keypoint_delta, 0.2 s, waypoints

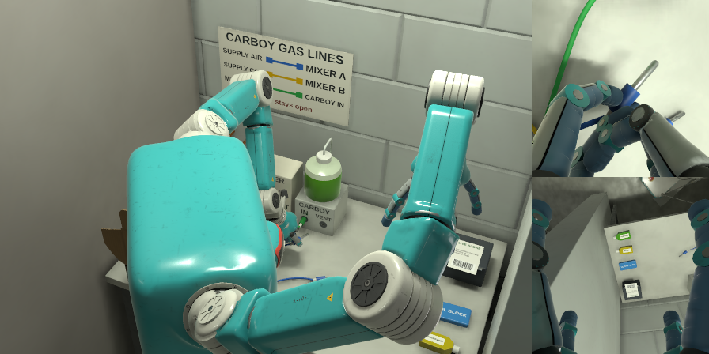R 248 718 788, 0 100 0, -17 0 99, 126, tips 0 -73 123, 72 0 123, 0 72 123, -72 0 123. L 60 1351 1385, 39 89 25, 74 -46 48, 0, tips 0 -23 79, 7 0 120, 0 6 96, -15 0 123. Base. Camera 1426, -1 63 78, 100 2 0

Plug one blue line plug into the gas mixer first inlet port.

R500500500 L458500521492499512494499509t500500505i488500492m500508488r512500494 B500500500
